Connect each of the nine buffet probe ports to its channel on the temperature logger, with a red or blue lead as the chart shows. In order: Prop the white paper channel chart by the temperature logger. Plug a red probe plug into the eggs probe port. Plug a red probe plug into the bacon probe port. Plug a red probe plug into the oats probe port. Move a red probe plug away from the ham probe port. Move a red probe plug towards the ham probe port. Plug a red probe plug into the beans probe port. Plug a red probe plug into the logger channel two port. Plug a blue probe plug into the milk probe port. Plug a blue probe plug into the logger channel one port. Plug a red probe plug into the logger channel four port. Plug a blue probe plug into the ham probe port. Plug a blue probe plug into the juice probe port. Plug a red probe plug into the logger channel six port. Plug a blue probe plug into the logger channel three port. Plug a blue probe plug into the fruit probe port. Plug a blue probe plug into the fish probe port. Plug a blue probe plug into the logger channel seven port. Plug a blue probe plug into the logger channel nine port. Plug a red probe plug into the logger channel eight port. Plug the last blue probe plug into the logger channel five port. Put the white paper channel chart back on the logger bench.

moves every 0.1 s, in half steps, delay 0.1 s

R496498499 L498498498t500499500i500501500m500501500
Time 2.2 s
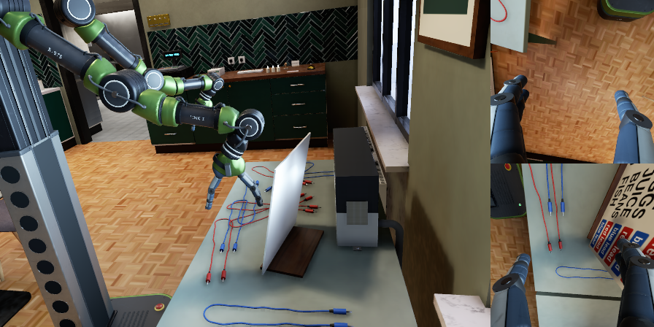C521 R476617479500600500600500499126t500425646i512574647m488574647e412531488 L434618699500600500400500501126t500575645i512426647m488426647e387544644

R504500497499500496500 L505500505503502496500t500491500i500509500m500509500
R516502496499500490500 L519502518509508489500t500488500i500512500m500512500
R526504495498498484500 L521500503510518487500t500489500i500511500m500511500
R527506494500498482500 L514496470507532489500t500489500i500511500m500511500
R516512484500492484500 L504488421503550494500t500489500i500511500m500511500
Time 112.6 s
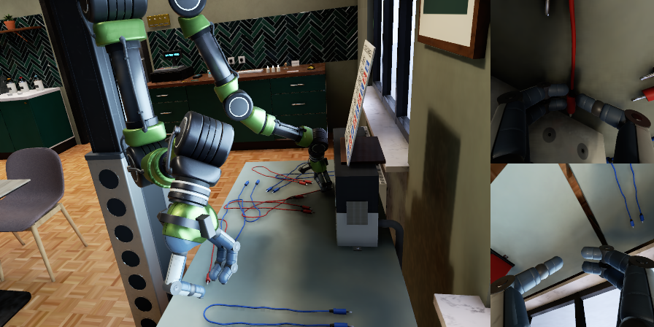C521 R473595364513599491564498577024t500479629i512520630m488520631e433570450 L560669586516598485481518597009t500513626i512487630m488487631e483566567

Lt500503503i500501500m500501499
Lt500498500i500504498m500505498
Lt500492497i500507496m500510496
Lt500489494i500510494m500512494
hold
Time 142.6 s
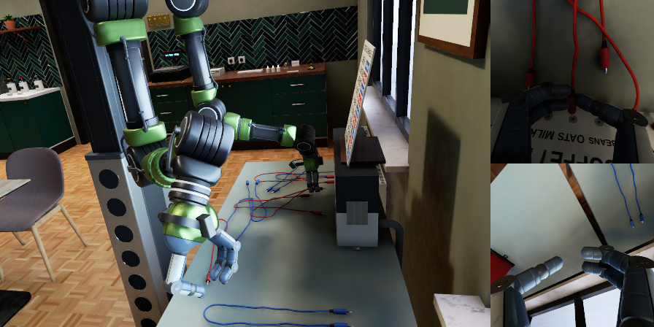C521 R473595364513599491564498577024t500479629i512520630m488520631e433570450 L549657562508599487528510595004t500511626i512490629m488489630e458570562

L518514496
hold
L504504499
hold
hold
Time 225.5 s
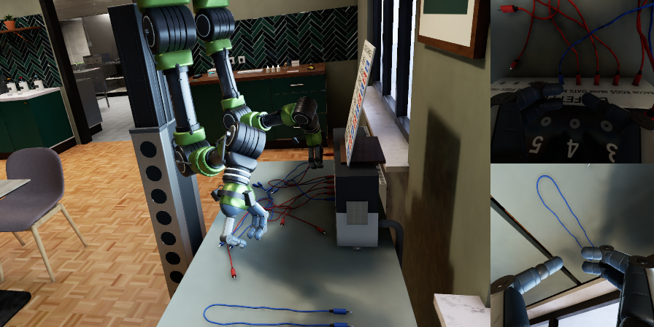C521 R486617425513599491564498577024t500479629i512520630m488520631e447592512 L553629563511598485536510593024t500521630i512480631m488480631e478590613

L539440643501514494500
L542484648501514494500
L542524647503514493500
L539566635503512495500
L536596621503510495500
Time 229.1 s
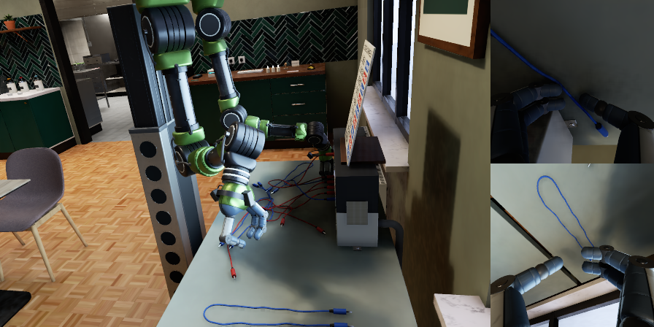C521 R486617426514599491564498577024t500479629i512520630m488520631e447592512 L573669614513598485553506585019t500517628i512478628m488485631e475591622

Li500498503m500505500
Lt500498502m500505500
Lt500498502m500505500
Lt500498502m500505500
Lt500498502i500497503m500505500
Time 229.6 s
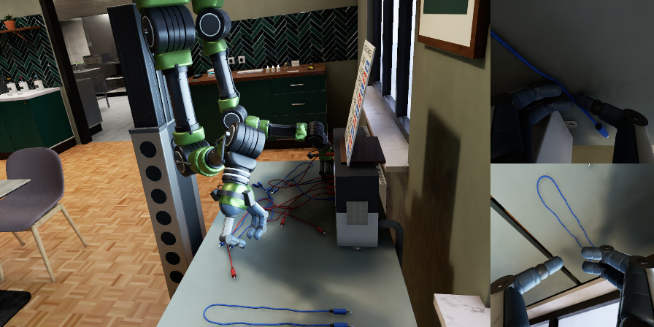C521 R486617425514599491564498577024t500479629i512520630m488520631e447592512 L573669614513598484553507585010t500511627i512478627m488492631e475591622

Lt500498502m500505500
Lt500498503m500505500
Lt500498503m500504500
Lt500498503i500497504
Lt500497502
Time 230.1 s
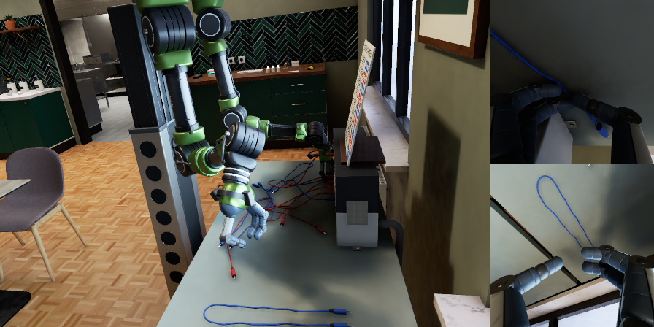C521 R486616426514599491564498577024t500479629i512520630m488520631e447592512 L573669614513598484553507585001t500506628i512478627m488497632e475591622

Lt500497502
Lt500497502
Lt500499500i500499503m500504498
Lt500495497i500503501m500508495
Lt500491493i500507499m500512492
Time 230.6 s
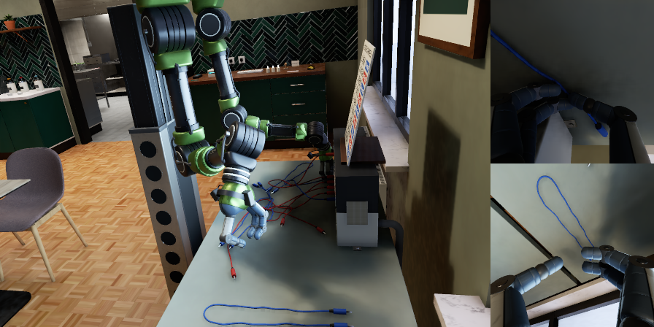C521 R486616426514599491564498577024t500479629i512520630m488520631e447592512 L573669614513598484553507585000t500503628i512477628m488497632e475591622

Li500507500m500512492
hold
hold
L490496508
L481480516500498500500
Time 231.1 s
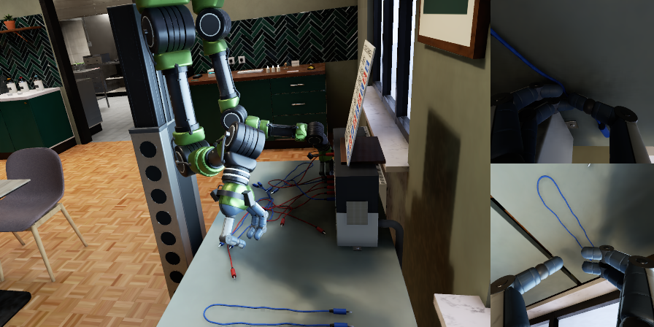C521 R486617425514599491564498577024t500479629i512520630m488520631e447592512 L573670614513598484552507585000t500503627i512480626m488498631e475591622

L464474534500494500500
L447474550500490498500t500492495i500503500
L435482561500486498500t500495498i500500501m500508496
L428492565500486500500t500498500i500497502m500505497
L428498565500484500500t500497499i500498502m500506497
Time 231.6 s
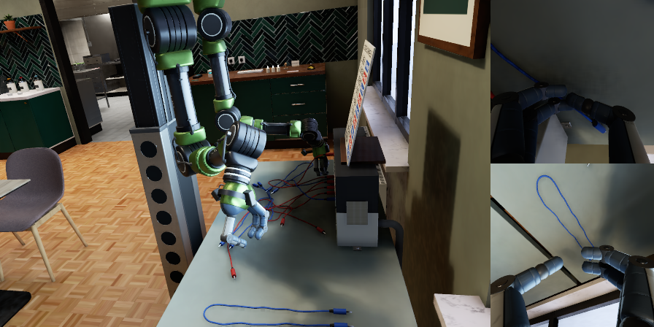C521 R486616426513599491564498577024t500479629i512520630m488520631e447592512 L565666622514598484548507588000t500500627i512484628m488499631e463592624

L433504561500486500500t500495497i500500501m500508495
L445514551500490500500t500496496i500502499m500505495
L460522535502494500500t500495495i500503498m500506494
L476520520t500494495i500503498
Lt500495496m500506495
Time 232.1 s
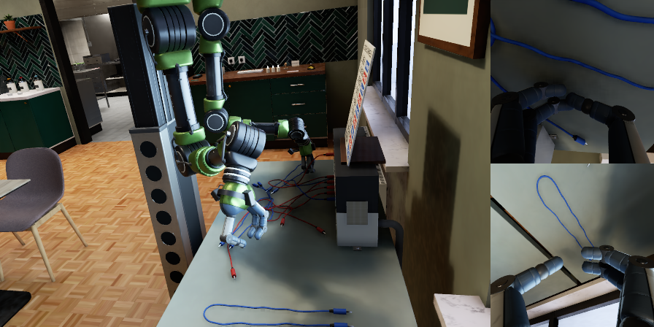C521 R486616426513599491564498577024t500479629i512520630m488520631e447592512 L554667631515598485541507591000t500500626i512484628m488498631e455591623

L495504505500498500500t500500499i500498502m500503498
Lt500504502i500494503m500499500
Lt500504502
Lt500503502i500496501
L502500498t500504502m500498500
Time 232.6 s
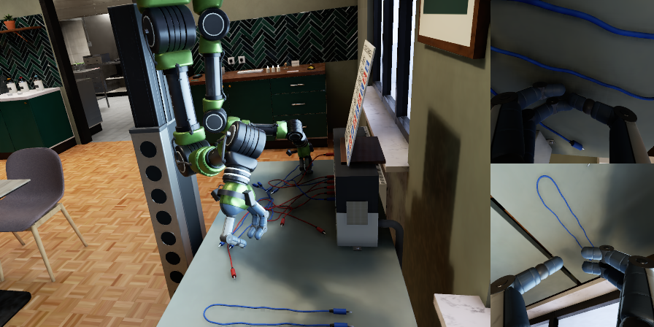C521 R486616426513599491564498577024t500479629i512520630m488520631e447592512 L553669633515598486540507591000t500502626i512481630m488496631e454591623

L508500490t500513503i500497501m500490501
L512500487t500520502i500495500m500483500
Lt500520501i500495500m500480500
Lt500517501m500486500
Lt500512501m500493500
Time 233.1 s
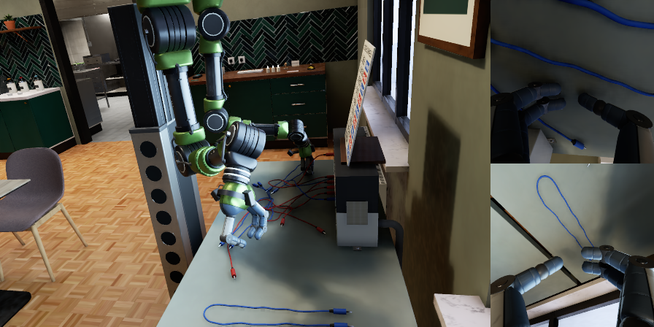C521 R486616426513599491564498577024t500479629i512520630m488520631e447592512 L554669631515598486540507591024t500519628i512476630m488481631e456591624

Lt500509501
hold
L500494500t500504502
L502480500t500502502
L503466497
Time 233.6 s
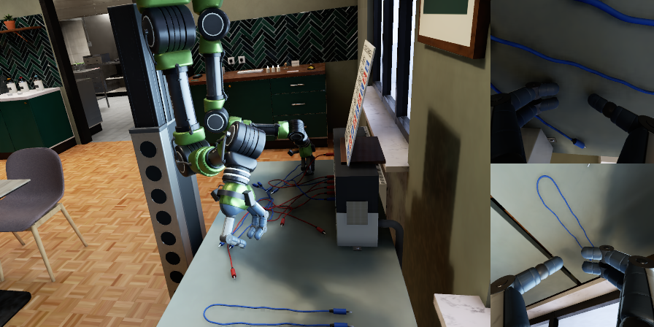C521 R486617426513599491564498577024t500479629i512520630m488520631e447592512 L555668631515598486540507591039t500531629i512475630m488474631e456591624

L503456497t500497500
L503462497t500495500
L502474498
hold
hold
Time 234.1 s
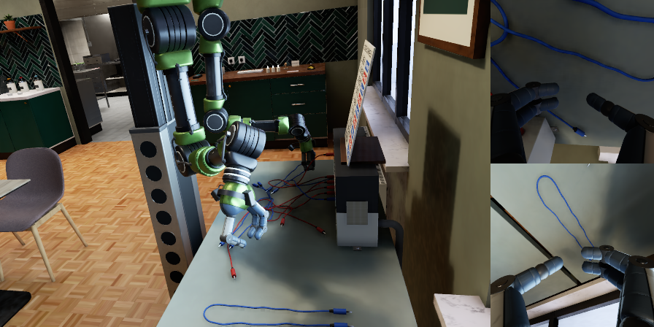C521 R486616426513599491564498577024t500479629i512520630m488520631e447592512 L556662630515598486540507591036t500527630i512475630m488474631e455591624

hold
hold
L498474500t500495499i500505500m500505499
L506452499500496502500
L537448492502472510500t500498500i500501501m500502500
L576460484502444518500t500496498i500502499m500502499
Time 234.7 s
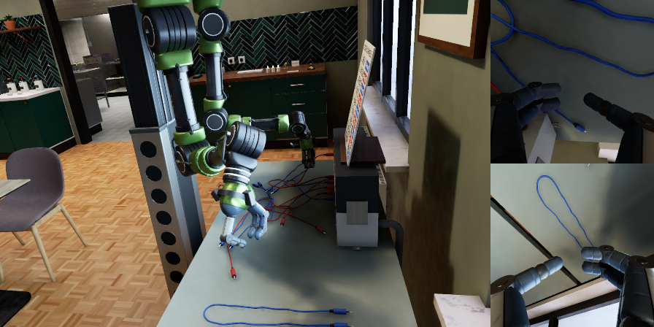C521 R486616426513599491564498577024t500479629i512520630m488520631e447592512 L556659630515598486540507592029t500523629i512478630m488478630e455591624

L609478475500420527500t500499500i500501500m500500501
L627490471498408531500t500496498i500503499m500503499
L633498470495404534500t500494497i500505498m500505498
L623502474492408530500t500501501i500500501m500501500
L590510481493430524500i500499501
